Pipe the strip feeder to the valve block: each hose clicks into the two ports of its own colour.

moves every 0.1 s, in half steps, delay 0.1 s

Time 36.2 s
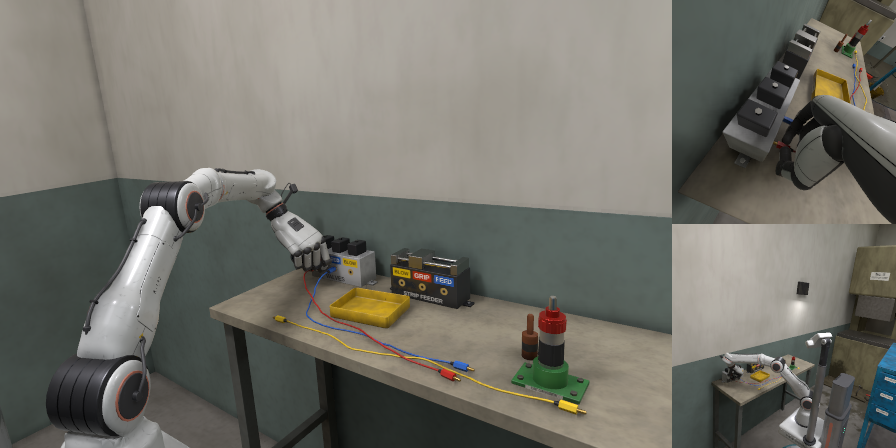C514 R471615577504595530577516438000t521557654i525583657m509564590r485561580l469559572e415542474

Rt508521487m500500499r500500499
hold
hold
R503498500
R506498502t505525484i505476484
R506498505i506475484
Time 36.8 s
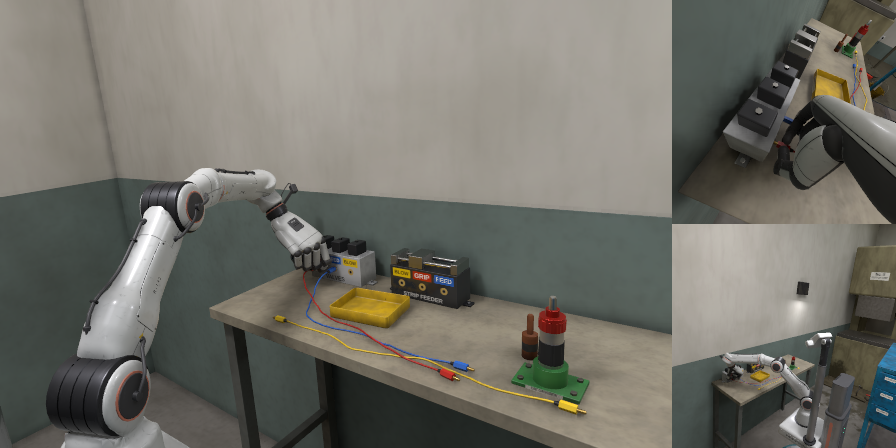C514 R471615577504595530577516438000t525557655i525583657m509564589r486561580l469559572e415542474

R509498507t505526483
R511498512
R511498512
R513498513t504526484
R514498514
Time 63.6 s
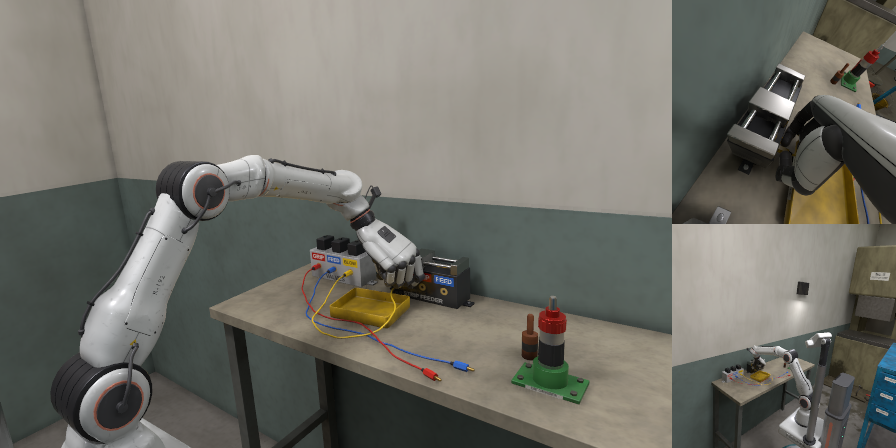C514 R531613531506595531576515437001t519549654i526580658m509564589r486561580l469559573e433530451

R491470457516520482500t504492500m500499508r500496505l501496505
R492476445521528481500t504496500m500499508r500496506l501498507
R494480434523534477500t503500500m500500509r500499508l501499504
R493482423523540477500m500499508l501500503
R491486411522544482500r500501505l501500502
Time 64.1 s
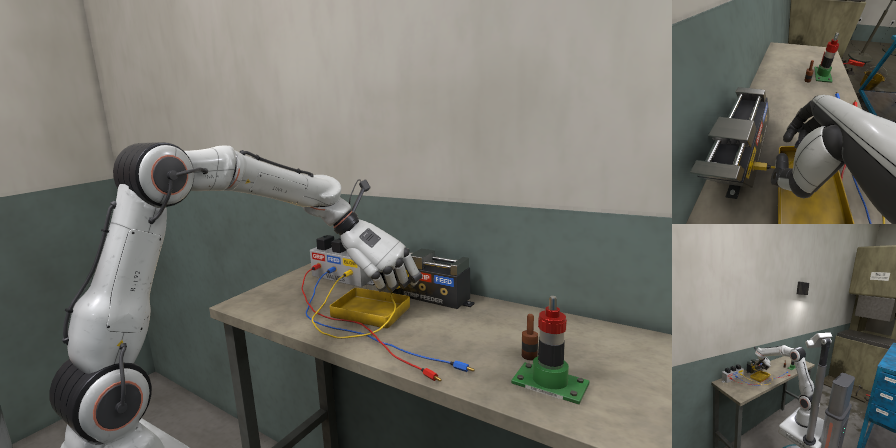C514 R530605518533585542561515422012t523543654i525590657m509562601r486556589l469556580e423521439

R492490404518548486500m499500503r500500503l500500502
R493492400517552491500l500500503
R493494393514554498500t501500500i500499500
R494498388508554506500r500500501l501500502
R493502390502554514500
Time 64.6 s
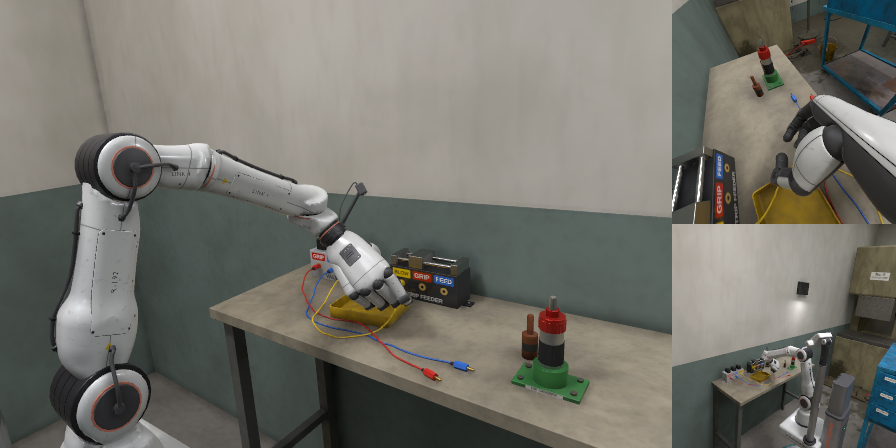C514 R528603490558574534522526406012t524543655i525591657m508562605r486557593l469555584e414516428

R494504395497552520500
R496506402494548526500
R498510409491546531500
R501514419485544534500
R503520428483540538500
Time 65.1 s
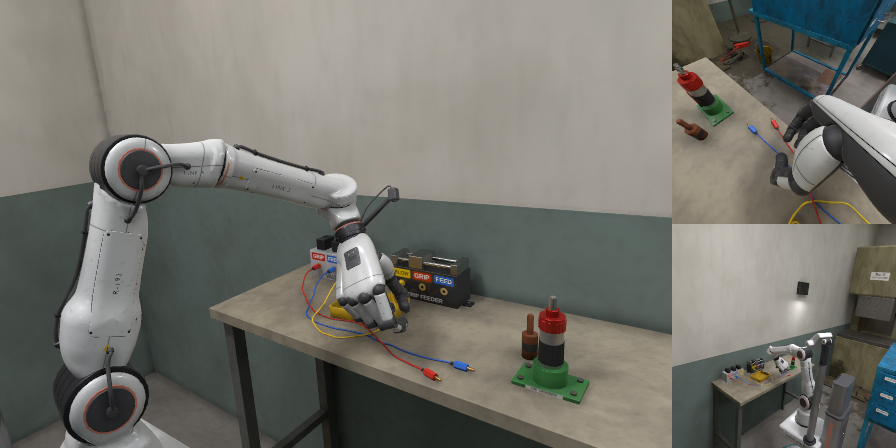C514 R526605462550586507474523406012t525543655i525590657m508562605r486557594l470555584e419517427

R505524443484532536500
R505528455488526531500
R506532469490516523500
R506532482493510515500
R503520492
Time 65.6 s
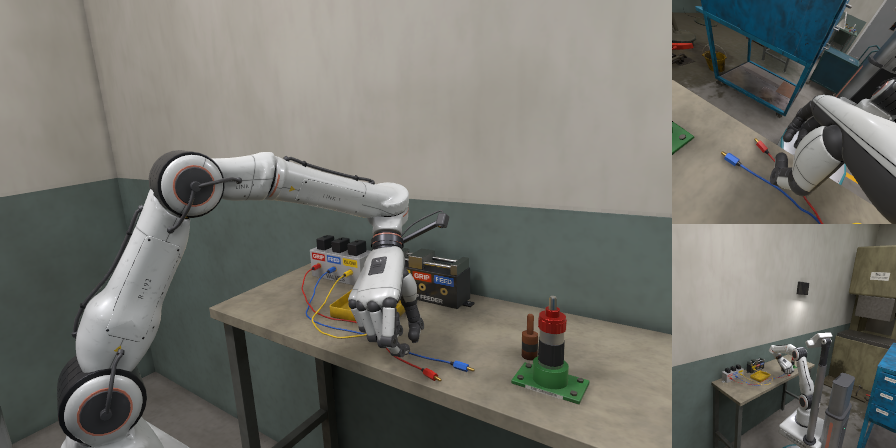C514 R526613448524596488449502414012t525543655i525590657m508562605r486557594l470555584e437525434

hold
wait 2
R498498499
R500498497i499500500
R510504490500498500500
R524510483
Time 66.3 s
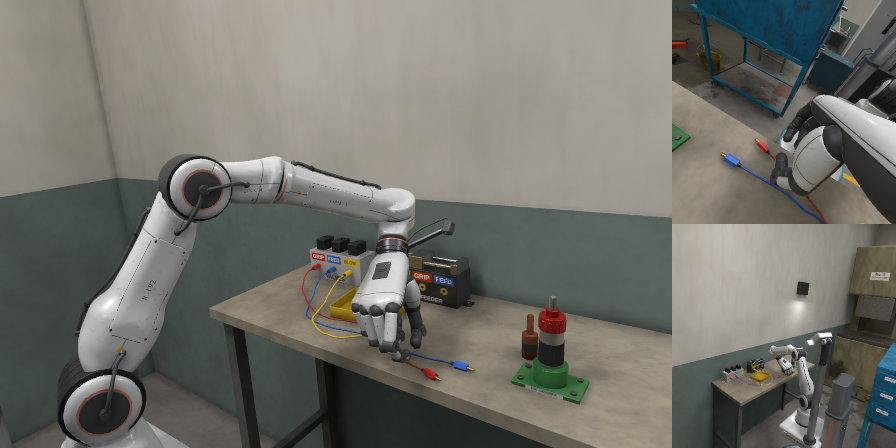C514 R526615447522597487448500415012t525543655i525590657m508562605r486557594l470555584e440527435

R529520480500498500500
R526526483500496500500
R517530488500496500500
R508528493
R500520497
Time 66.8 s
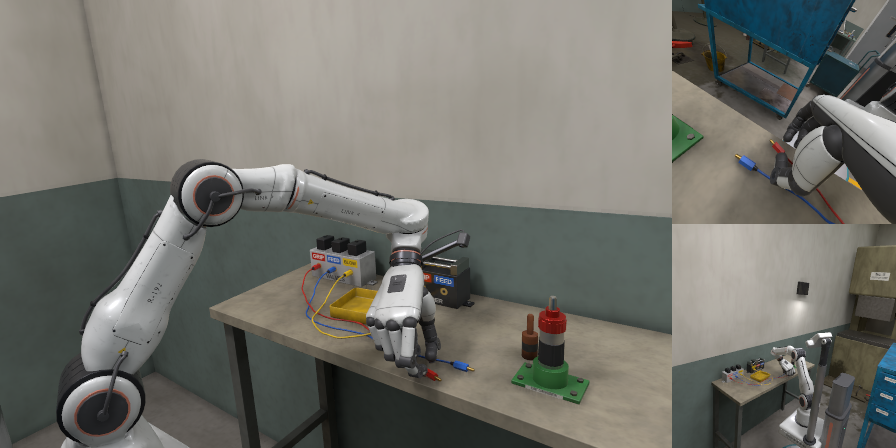C514 R533621443522597487450500413012t525543655i524591657m508562605r486557594l470555584e444529435

R498512499
R498504499
R498502499500498500500
hold
hold
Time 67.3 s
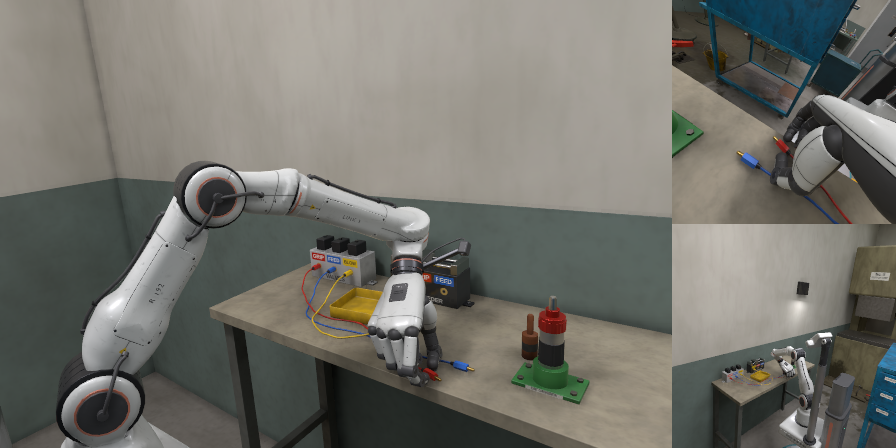C514 R533624443522597487450500413012t525543654i524591657m508562605r486557594l470555584e445530436

Rt500504500i501495500
hold
Rt500504500i501495500
Ri500495500
Rt499502500i500495500
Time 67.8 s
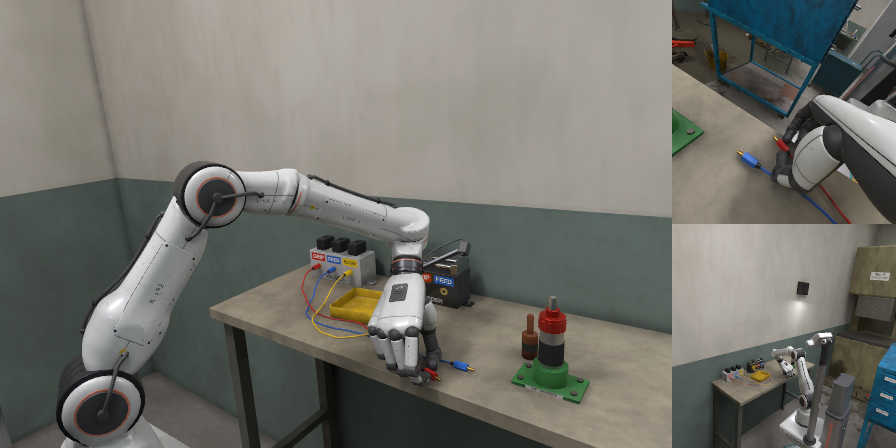C514 R533624443522597487451500413006t525547654i526586657m508562605r486557594l470555584e445530436

Rt499502500i500495500
Rt500499500i500499500
Rt500502499i500497498m500500499r500501498l500500499
R498492503t500503499i500496498m500500497r500501497l500500498
R497478508500496500500r500501497
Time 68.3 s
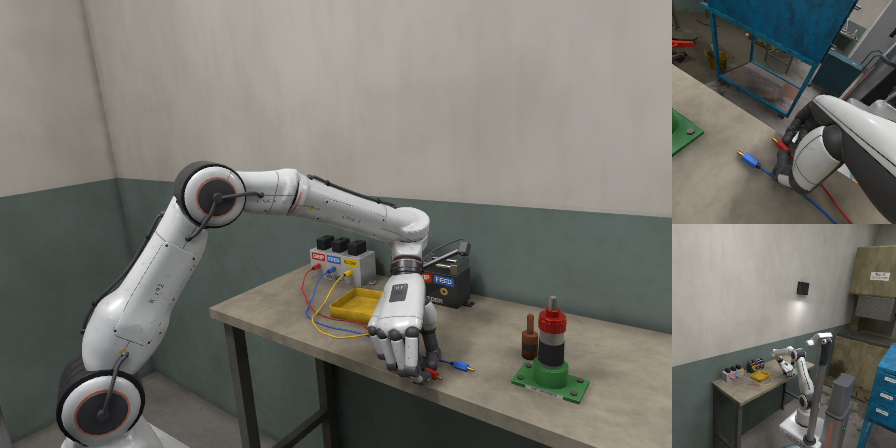C514 R533624443522597487451500413002t525548654i526582656m509562604r486557593l470555584e445530436

R499466520503486500500m500500498r500500498l501501498
R503462538504474498500t500503499i500497499m500500498r500500498
R504464559504464498500m500500497r500500497l500501497
R505468578506454499500t501504499i501496499m500500496r500501496l500501497
R507472587507448501500t501505499i501495499m500500496r500501496l500501497
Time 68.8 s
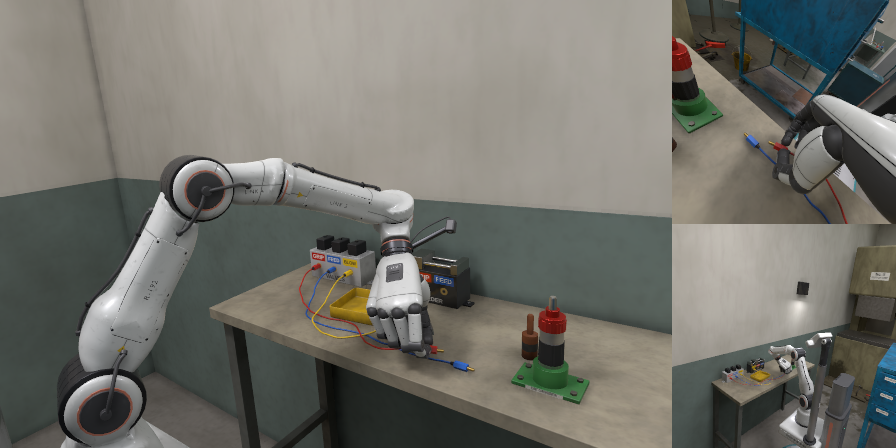C514 R534616454525597495472502404000t524551654i526579655m509562600r486558589l470557580e440527436

R507476595507446501500t501506498i501495498m500501497
R507480597507446501500t501507497i501493497l501500499
R507482600508446499500t501508497
R507486597508446499500i501492496
R504490598509444502500t501509496
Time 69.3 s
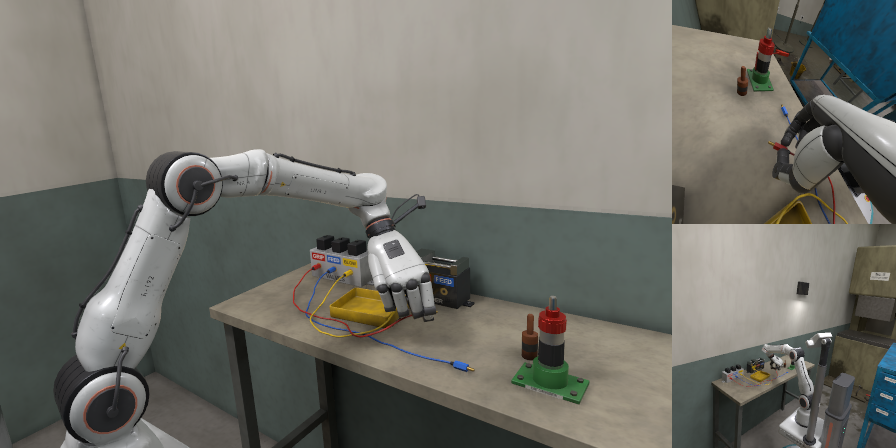C514 R537610482521597512522508403000t525551654i526579656m509563596r486558586l470557577e434525440

R501496592509446502500t501510496i502491496
R498502593509446502500t501510495i502490495
R494508585509448502500t501511495
R492514575509454502500
R495518557507464501500i502489494
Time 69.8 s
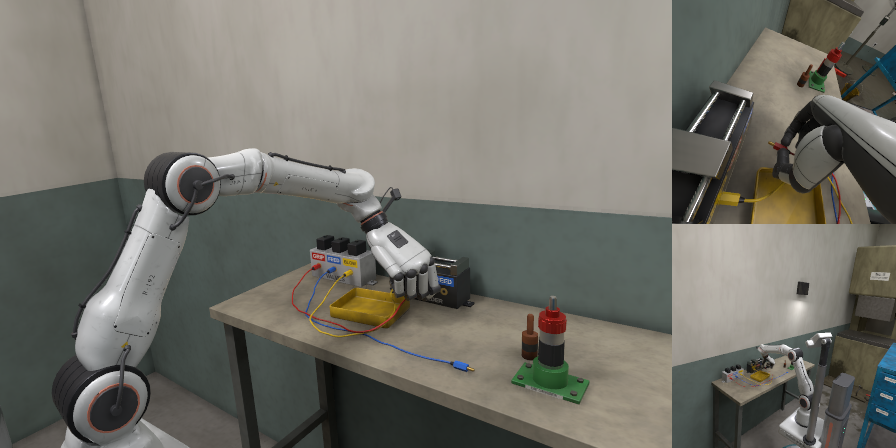C514 R537611508509596525566513426000t524552654i526579657m509563596r486558586l470557577e432526442

R502518542506476499500t502512494i502488493m500500499r499501499l500500499
R504512527504488501500
R501504511t502513494i503487493r500501499
R500500500503498500500t502514493i503487492m500500499r500500499
Rt501513494i502488493m500501497r500501497l500501498
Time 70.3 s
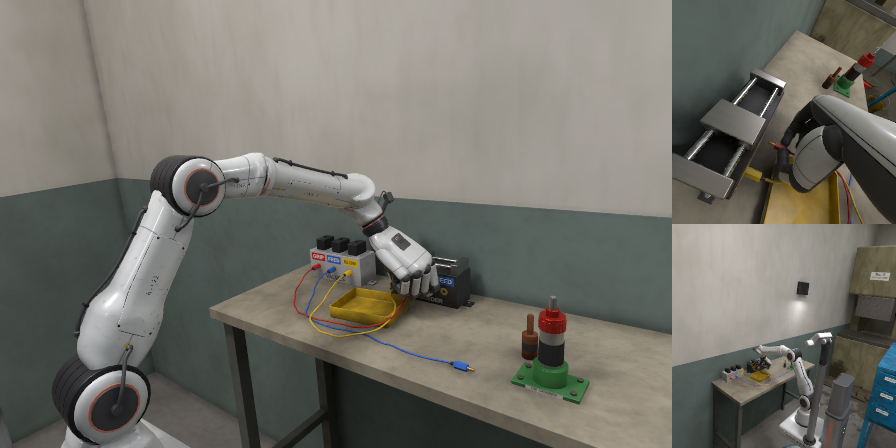C514 R537615517504596528577516438000t525552654i527578657m509563595r486559585l469557577e434527445

Rt501510495i500490494m500501496r500501496l500501497
Rm500501496
Rr499501497l500501498
hold
R503498502
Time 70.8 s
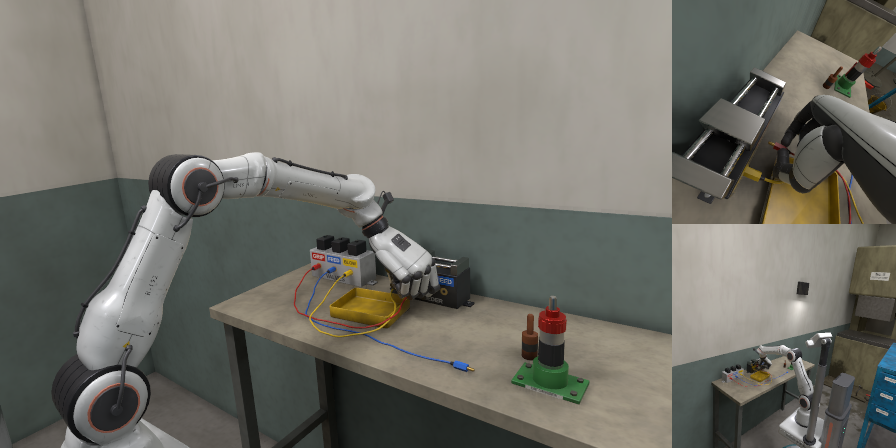C514 R537615516504596529577516438000t524552654i526578656m509564590r486560580l469559573e433527444

R506498505501502498500
R507498508
R507498508
R507498508
R505498507
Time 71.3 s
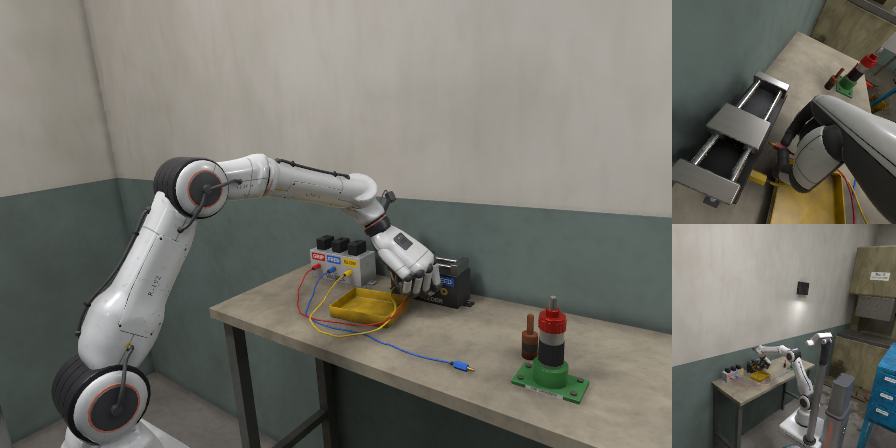C514 R539615518504595529576516437000t524552654i526578656m509564590r485561580l468559573e435528446

R502496504
R500494503
R500496503
R503498502
R503498502t502511495i502489494m500500499
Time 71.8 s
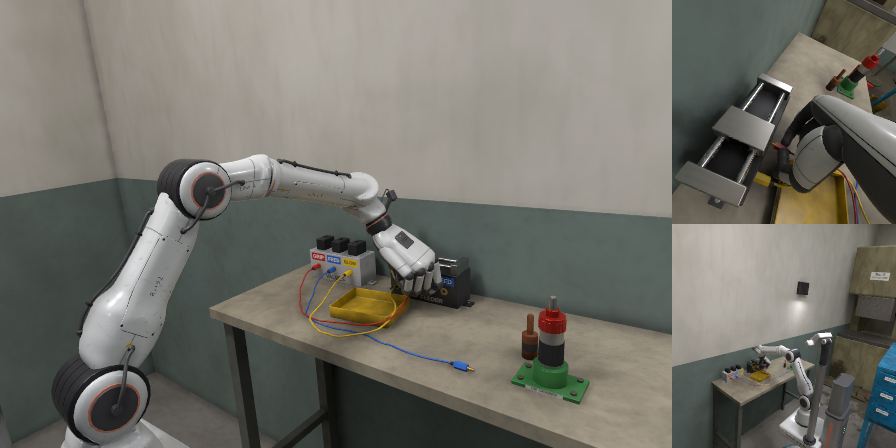C514 R540615520504595529576516437000t524552654i526578656m509564590r485561580l468559573e436529447

R503498502t502514493i503487492
R502498504t503516492i503485491
Rt503518490i503483489
Rt504520489i504481488
Rt504522488i503478486
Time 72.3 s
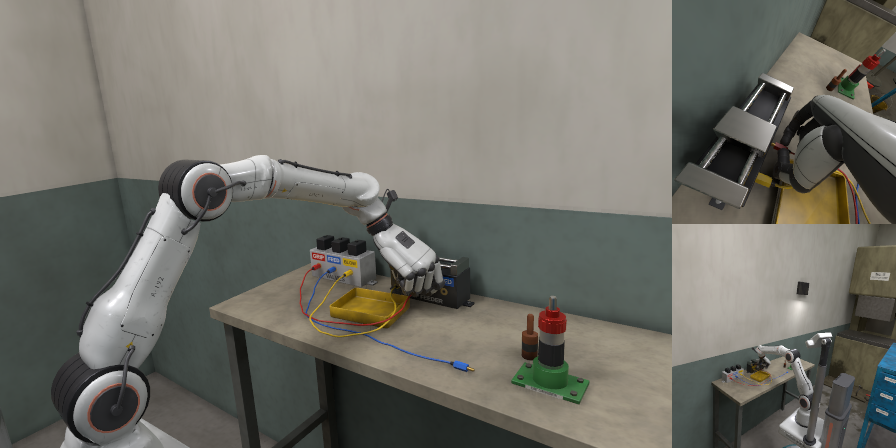C514 R540615520504596529576516437000t524552654i530579657m509564589r485561580l468559573e436530447

Ri501478485
R500494500
Rt506522488
hold
Rt506524486i505476484
R503500502t507526485i506475483
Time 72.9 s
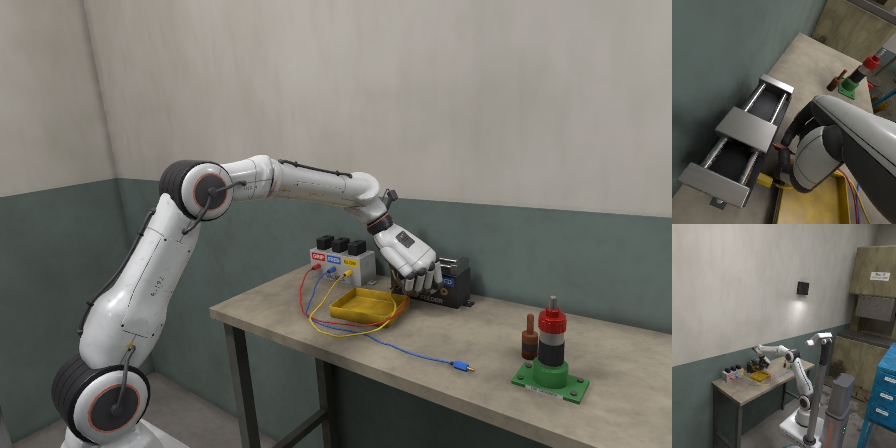C514 R540614520504595529576516438000t522552654i526579657m509564589r485561580l468559573e436530447

R508500506i506475482
R510500510
R510500510
R511498512
R512498514
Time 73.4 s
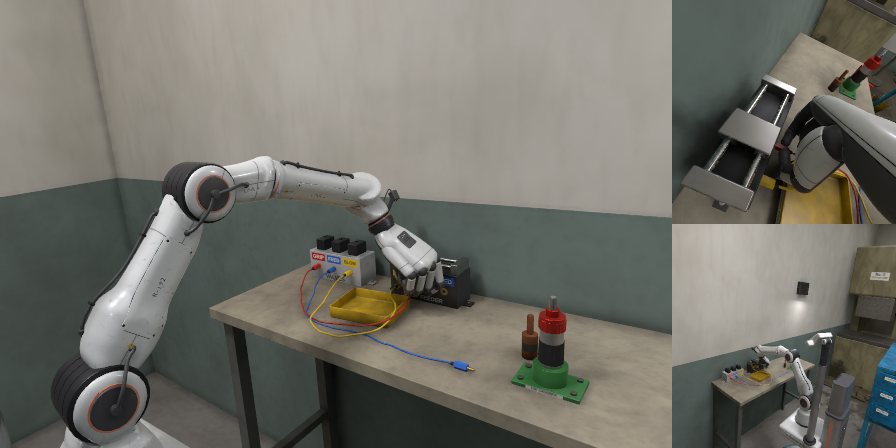C514 R541615521504595529576516437000t522553654i526579657m509564589r485561580l468559572e437531448

R512498517t507526485
R514498518
R512498514
R512498514
R512498514
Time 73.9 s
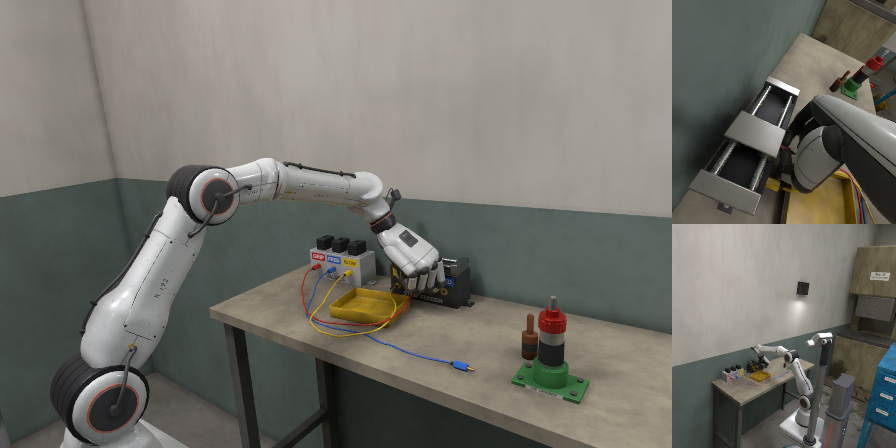C514 R542615523505595530576516437000t520553654i526579657m509564589r485561580l468559572e439533450

hold
hold
R505498507t505515493i503485491
R500498500t500501499i500498499
R498498499t500499500i500501500
R498496499t500498500i500502500
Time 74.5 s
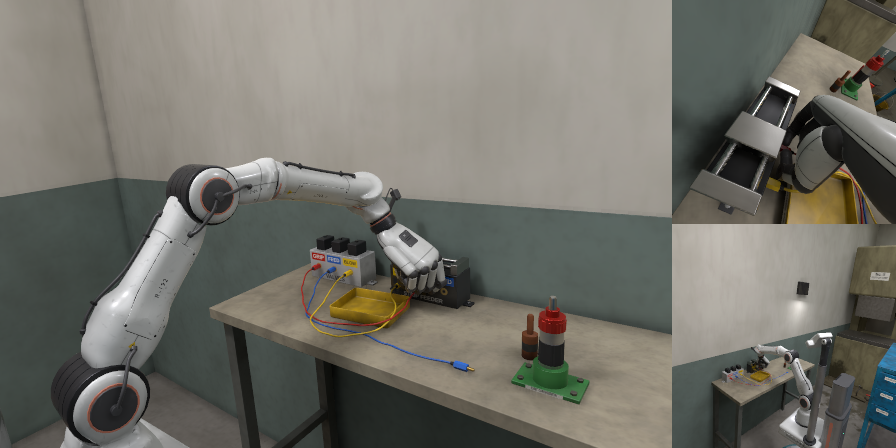C514 R542615523505595530576516437000t518553654i526579657m509564589r485561580l468559572e438532449

R498486493501502498500t501498500i500502500
R494474485502506494500t500497500i499502500
R494468475506512489500t502493501i499508500m500499505r500498503l500499502
R495472468511518486500t503495501m500498510r500497509l501497507
R496478456514526483500t504497501m500497511r500499507l501498504
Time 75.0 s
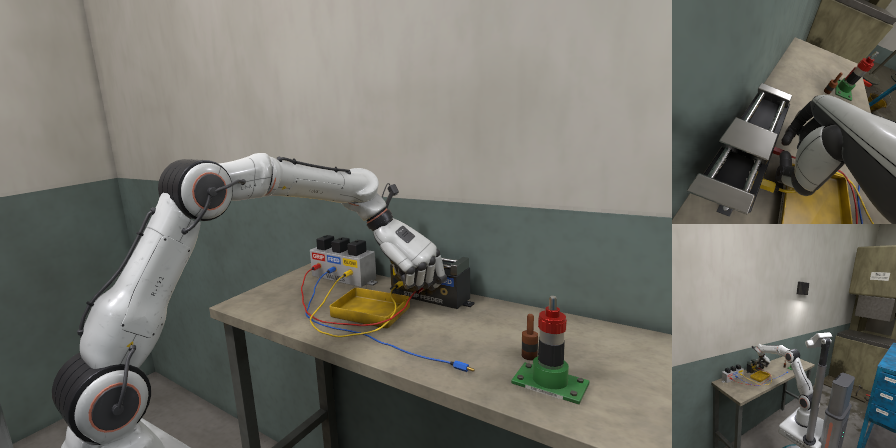C514 R542610520511594532574514434004t519548654i525584657m509563590r485560580l468559573e435529447

R497478446516534480500t503499500m500500509r500499504l501498507
R497482436517540478500t502500500m500501506r500500503l501499506
R496486428516544482500i500499499m500500503
R495490422514546486500t501500500m500500502r500500503
R496490418513548490500r500500503l501500501
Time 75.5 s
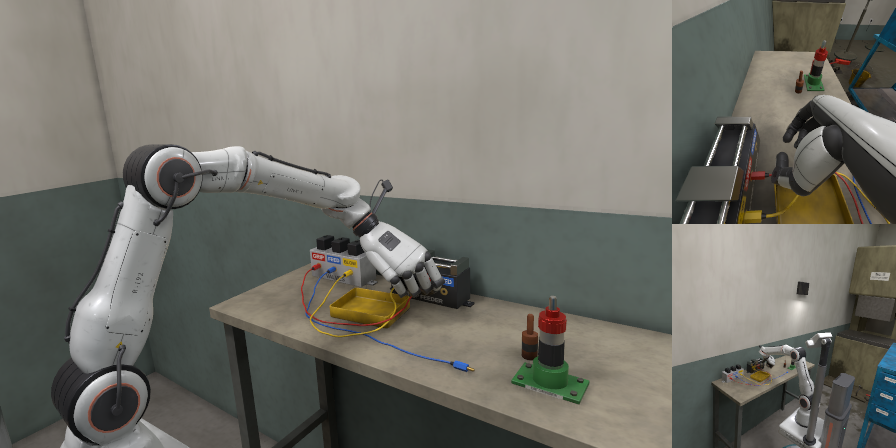C514 R542605505539584538551514415009t523545655i525589657m509562604r485558590l469556583e426521437

R497494413510552497500r500500503
R497498411508552503500m500500501
R497502411503552510500r500499501
R496502412499552514500
R496506418497550520500r500500501
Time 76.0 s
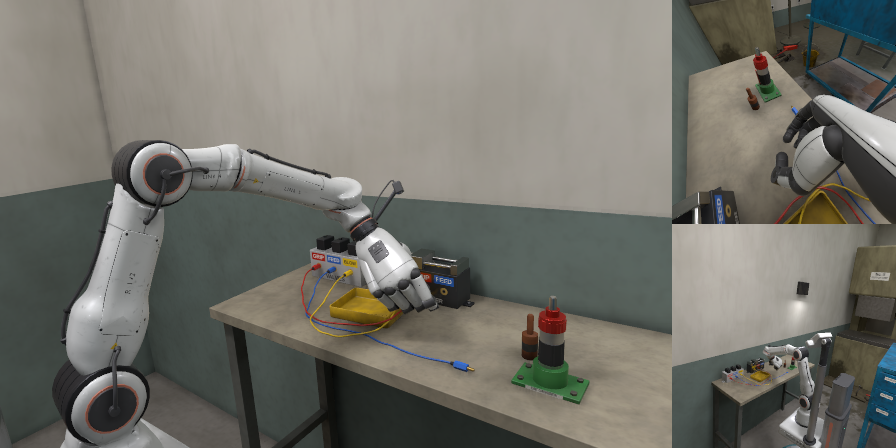C514 R542603481555580523508522403009t524545655i525589656m509561605r486557593l470556584e425520433

R498510422493546525500
R500514429489542530500
R500518436487540533500
R503524448488532531500
R504528460489526527500
